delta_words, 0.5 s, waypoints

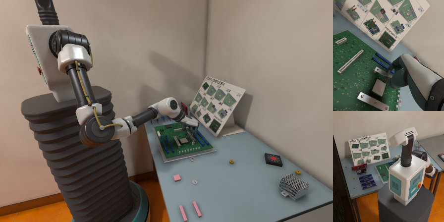R 100 451 688, 5 100 2, 96 -5 28, 2, tips 15 36 124, 16 60 125, 7 45 63, -10 43 56, -22 42 51. Base. Camera 510, -2 41 91, 100 6 0

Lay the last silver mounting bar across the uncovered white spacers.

R left 1 down 4 tipaway 0 close 1t502509497i501491497m500500500r500500500l501499501 B500500500
